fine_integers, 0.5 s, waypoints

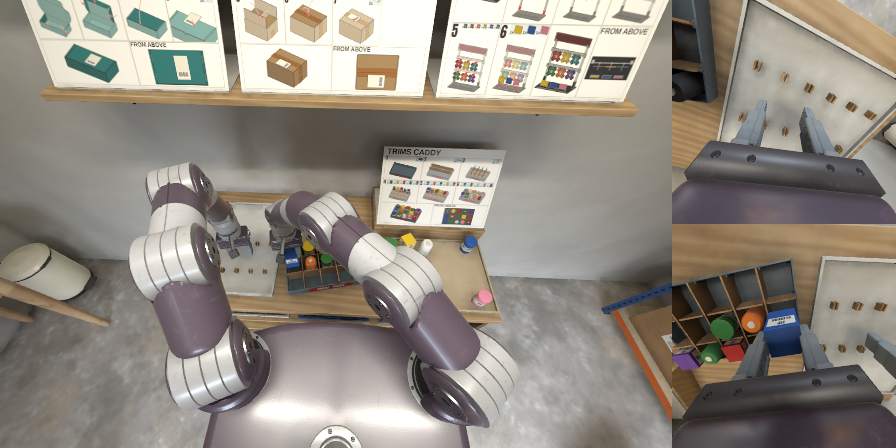R 430 175 969, 0 1 -100, -21 98 1, 43. L 445 353 936, -2 0 -100, -22 98 1, 48. Base. Camera 15 6 1757, 57 2 -82, 4 -100 0
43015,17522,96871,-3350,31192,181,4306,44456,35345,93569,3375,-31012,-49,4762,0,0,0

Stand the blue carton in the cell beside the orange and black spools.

43002,17509,90807,-3347,31184,185,3240,44458,35354,93558,3376,-31011,-67,4762,-7,2,-1
